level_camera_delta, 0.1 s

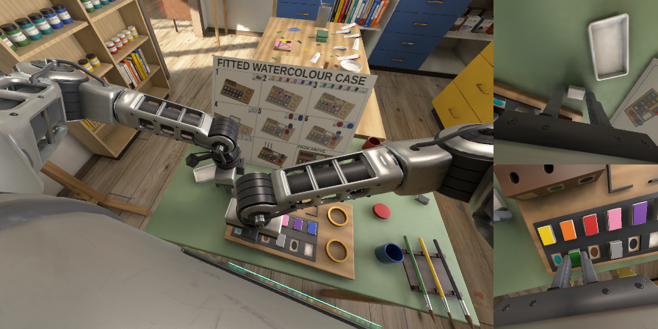R 16 474 120, 0 100 0, 96 -1 -28, 19. L -49 492 266, 0 100 0, 10 0 100, 42. Base. Head 20 56. Camera 510, 0 83 56, 100 0 0

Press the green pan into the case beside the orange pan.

R500498501500500500481 L500500500 E499500
